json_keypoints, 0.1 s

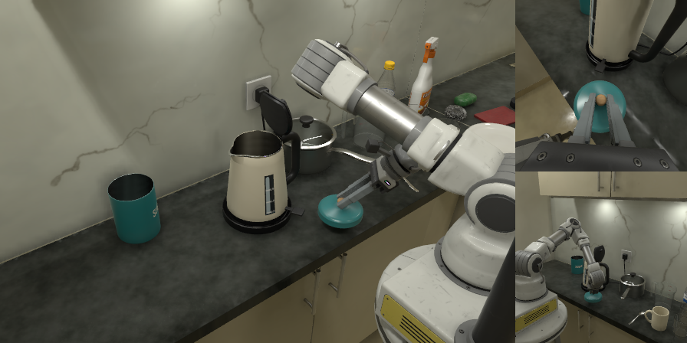R 385 -59 81, 47 50 -72, 73 -69 0, 20. Camera -196 630 800, 65 -48 -59, -59 -80 0
{"arm": {"points": [328.4, -118.7, 167.5, 370.8, -44.9, 80.6, 399.9, -72.5, 80.6]}}

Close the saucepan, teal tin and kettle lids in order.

{"arm": {"points": [316.5, -115.4, 196.6, 352.5, -40.2, 109.7, 369.2, -51.1, 109.5]}}
